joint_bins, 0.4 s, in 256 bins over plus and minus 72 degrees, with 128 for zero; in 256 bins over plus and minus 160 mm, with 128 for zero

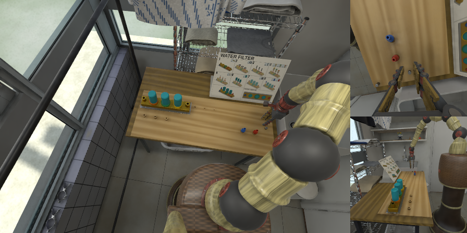R joints 37 36 38 78 1 29 67, 507 -357 112, 0 1 -100, 96 -27 0, 28. Torso joints 400. Base. Camera 41 189 1071, 44 2 -90, 5 -100 0

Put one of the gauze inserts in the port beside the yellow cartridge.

134 139 127 119 128 128 122 54 128 128 128 128
